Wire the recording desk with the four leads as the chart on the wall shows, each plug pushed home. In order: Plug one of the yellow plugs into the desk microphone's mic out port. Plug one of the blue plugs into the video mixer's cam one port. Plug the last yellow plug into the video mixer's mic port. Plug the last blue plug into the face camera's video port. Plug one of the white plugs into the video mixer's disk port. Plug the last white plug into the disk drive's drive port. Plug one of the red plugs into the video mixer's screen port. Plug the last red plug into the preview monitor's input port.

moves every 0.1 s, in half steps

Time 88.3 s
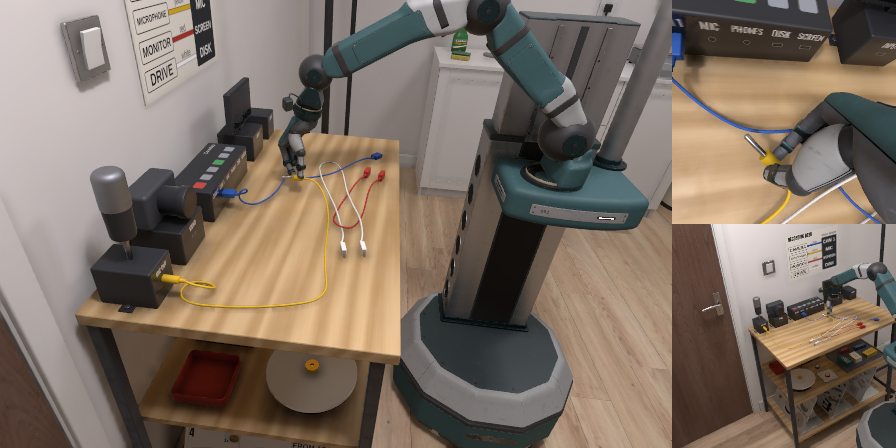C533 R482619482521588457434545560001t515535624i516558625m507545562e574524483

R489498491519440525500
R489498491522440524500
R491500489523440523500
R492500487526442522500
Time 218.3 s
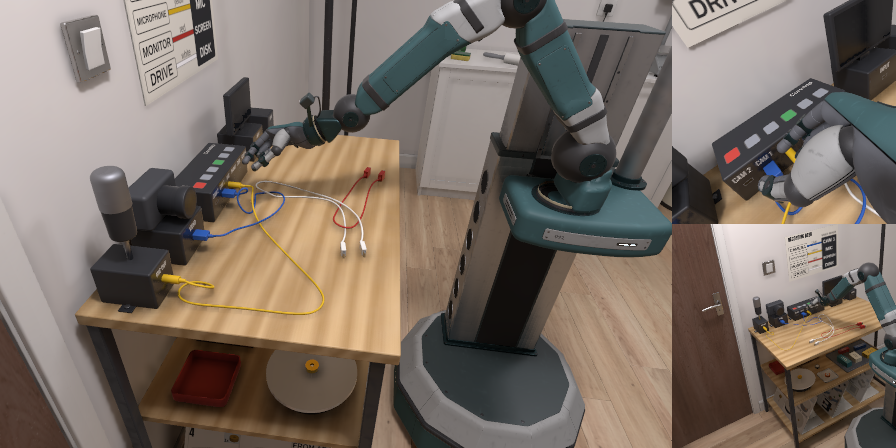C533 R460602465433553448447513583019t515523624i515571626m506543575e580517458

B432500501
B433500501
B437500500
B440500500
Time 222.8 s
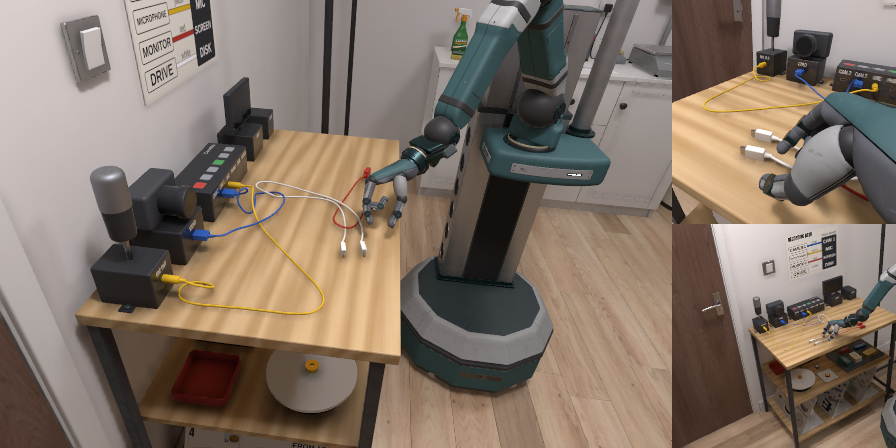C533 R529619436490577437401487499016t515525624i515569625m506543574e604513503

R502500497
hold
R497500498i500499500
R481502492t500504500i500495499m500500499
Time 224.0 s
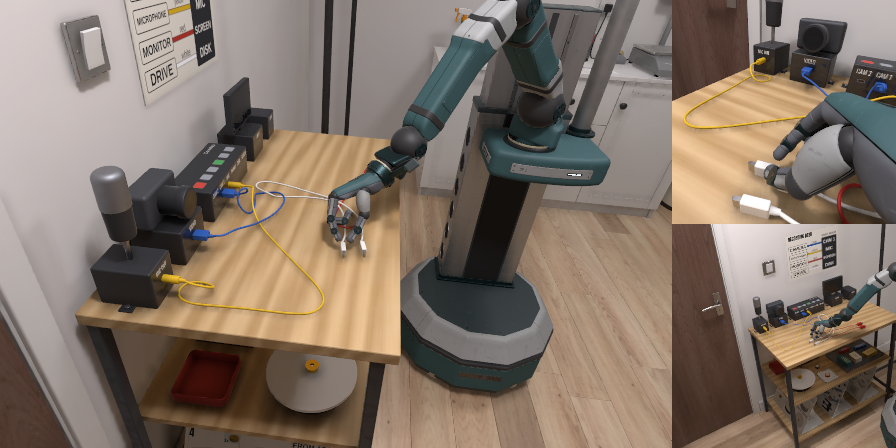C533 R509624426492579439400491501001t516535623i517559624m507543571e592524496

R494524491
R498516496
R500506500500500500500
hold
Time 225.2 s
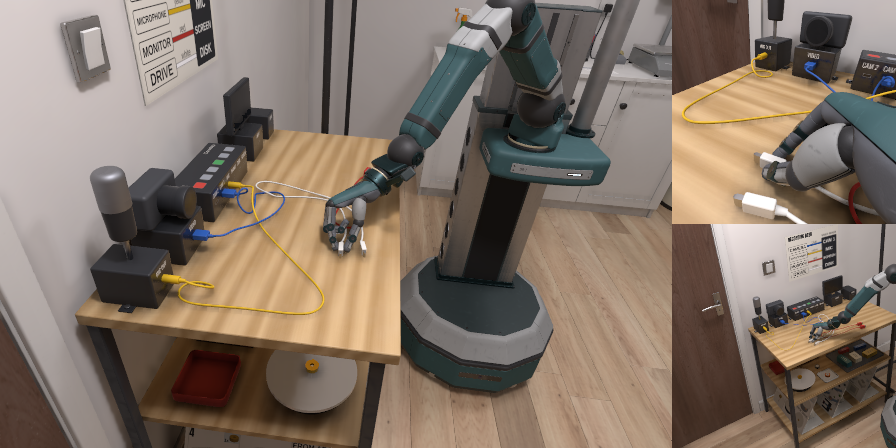C533 R509627425492579439400491501000t517536625i516558626m507544574e590526495

Rt499508497i501492497m500500498
Rt500512495i502488495m500500497
Ri502489496
Rt499509497i501492497m500500497
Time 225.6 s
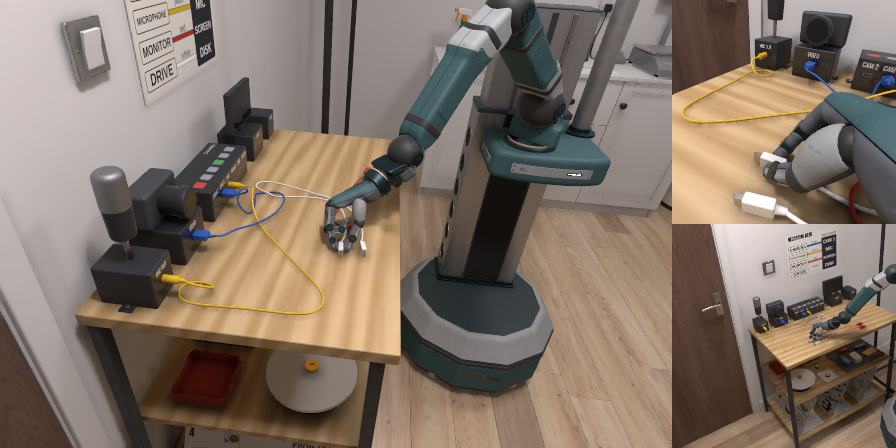C533 R509627425492579439400491501000t517537624i516557625m507544571e590526495

Rt499505499i501495499m500500497
Rm500500497
Rm500500497
Ri501494498m500500497
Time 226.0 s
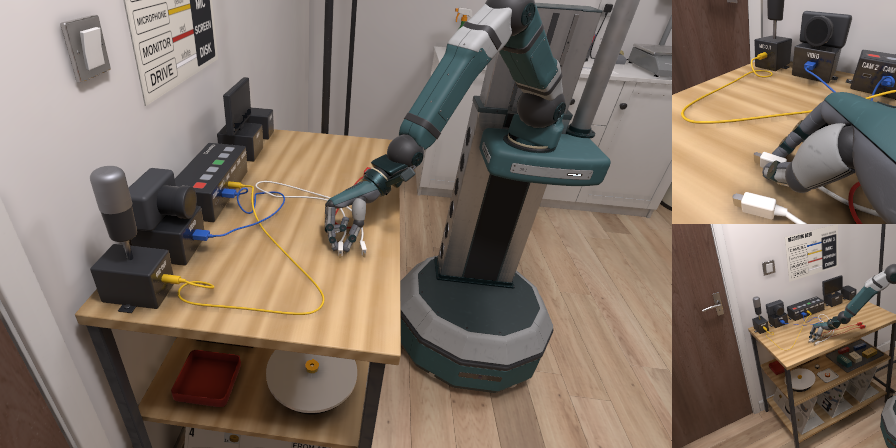C533 R509627425492579439400491501000t517537625i516558626m507544568e590526495

R500500500499500502500
R502502501489504505500t499503499i500496499m500500499
R503504502478508507500t499504499m500500501
R502508504466512511500
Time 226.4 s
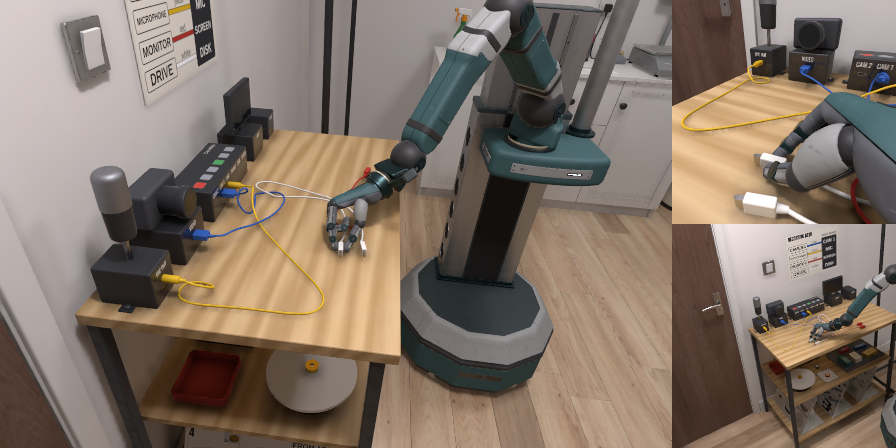C533 R509627425486571431401487506000t516537625i516558626m507544567e590527494

R502510504457514514500
R502510504453512517500
R502510504453508519500
R503508502463506516500
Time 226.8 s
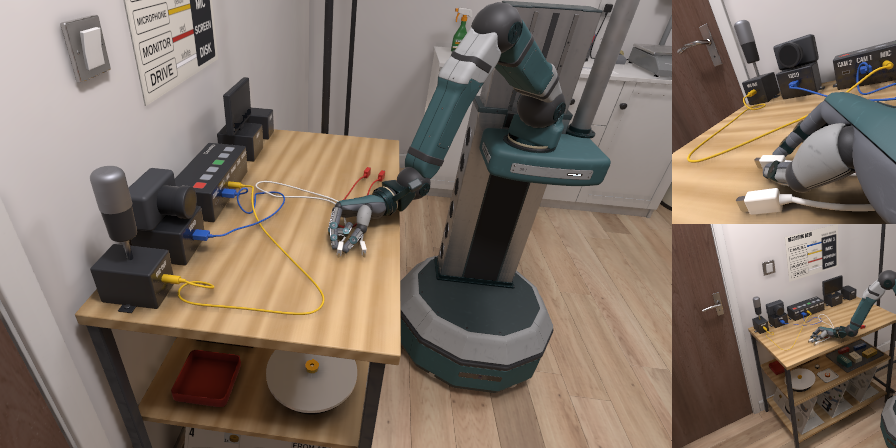C533 R509628425473544414404479519000t517537625i516558626m507544567e584535491

R503506502475502512500
R502504501486502507500t499505498i501494498
hold
hold
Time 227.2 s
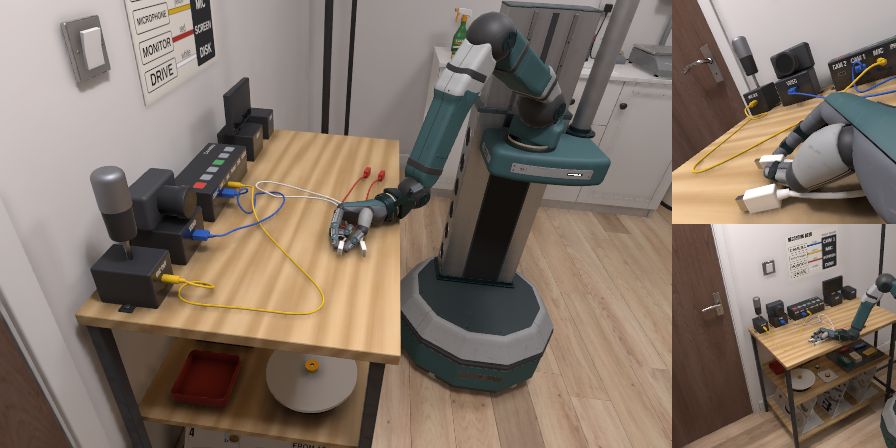C533 R509628425471536411405478522000t516537624i516558626m507544567e582539489

hold
R501486496t499507498i501493498m500500501
R501468496497500498500t500511497i502489496m499500500
R499456502493502486500t500512497i502488496m500500498
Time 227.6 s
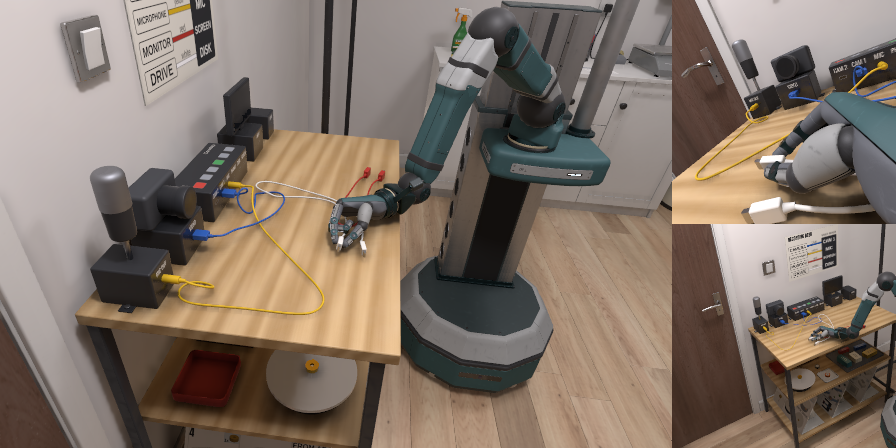C533 R509624425472535411405480523000t515537624i516558626m506544568e583537490

R496454507488506468500t500508498i501491497m500500497
R492458512484512456500i501492498
R491462513483514450500m500501499
R493466514485516451500t501509497i502491497m500501499
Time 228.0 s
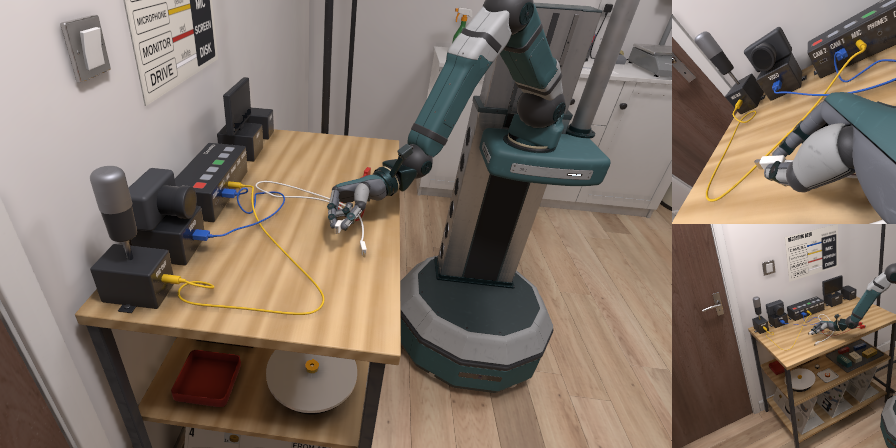C533 R507615428475533409406515531000t515537625i516558626m507544565e590526496

R494470513488516456500t501510497i502489496m500501499
R494478508491512467500t501511496i502488495m500500498
R496486507494510479500t502513495i502487495
R497494505498504489500t502512496i502489496m500500499
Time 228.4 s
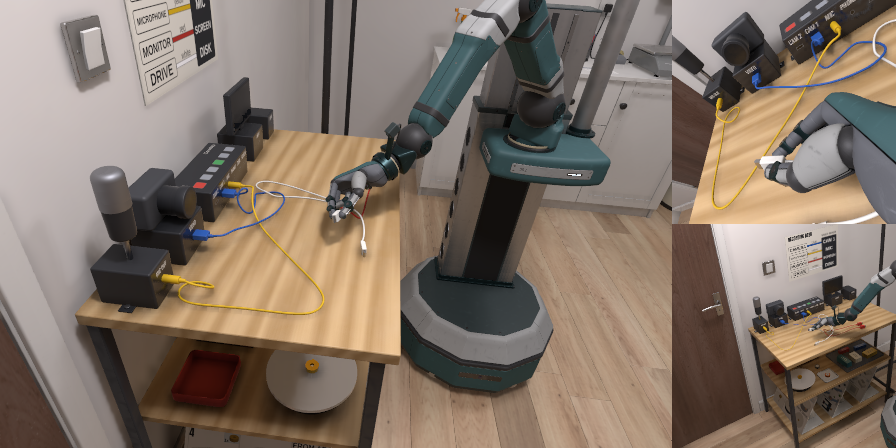C533 R506611429474533409415536538000t515538624i516557625m507545563e594521499

R499496502t501508498i501493498
Rt501507498m500500501
hold
R498500503498502499500m500500502
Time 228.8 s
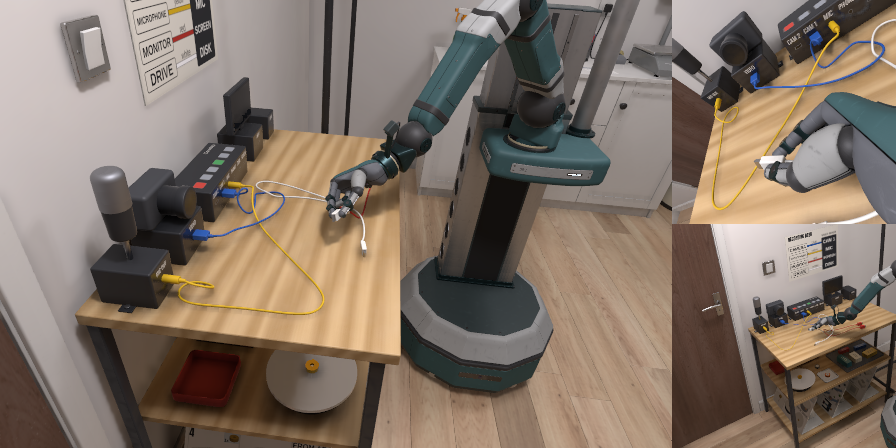C533 R506611429474533409415537538000t515537625i516558626m507545564e595520500

R489504517494508494500
R478508533487516487500
R466510552479526481500
R454512568471534476500
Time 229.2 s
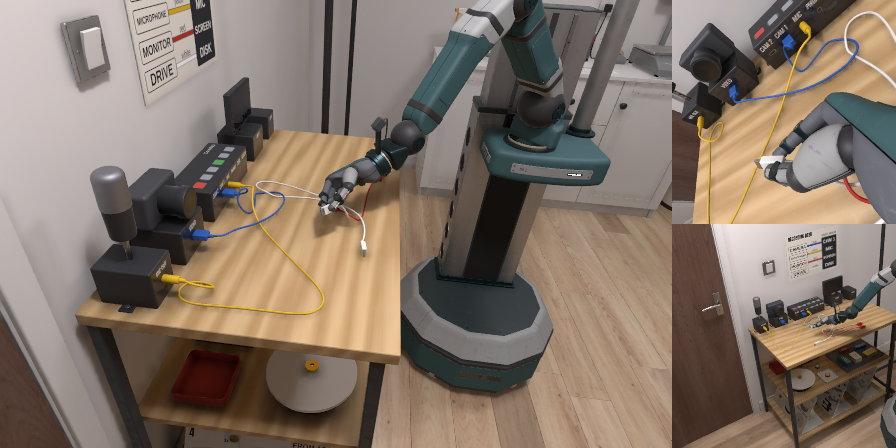C533 R501612437464526410426550544000t515537625i516558626m507545565e593521501

R449514579467540473500
R445514586464544471500t501509497i501491497m500500499
R444514588464544471500t501510497i501489497
R442514586463546473500t502511496i502488496m500500498
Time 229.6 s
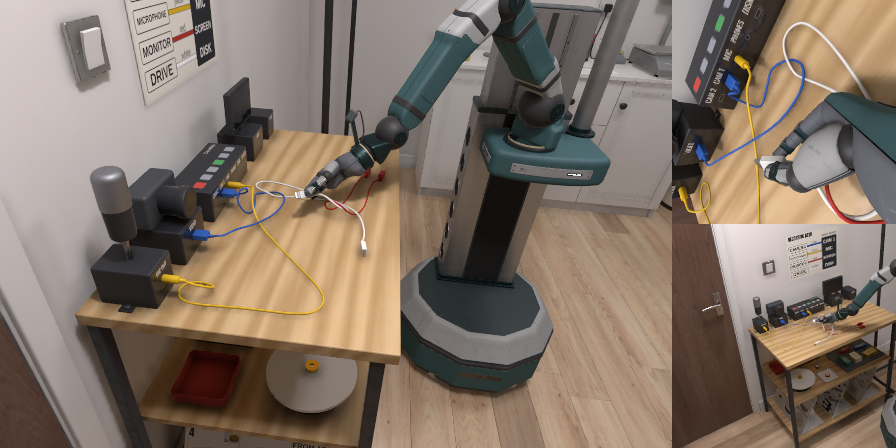C533 R488615455441513421454575547000t515538624i516558626m507545564e589522506

R441514585463546476500t501513496i502487495
R442514586463546476500t502514495i503486494
R443514585462546477500i502486495
R443512585461546479500
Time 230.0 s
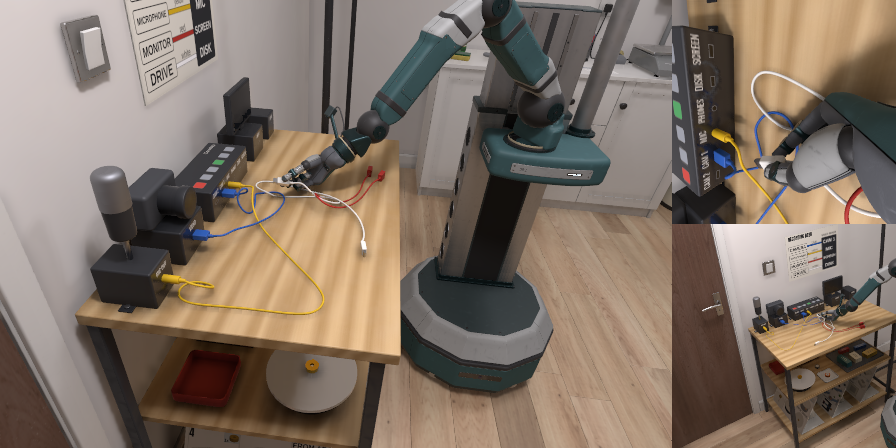C533 R475618473419505442483593533000t515538624i516557626m507545563e583525510

R442512584463546480500
R443510578465544481500
R446512560476534486500
R448512538486520493500
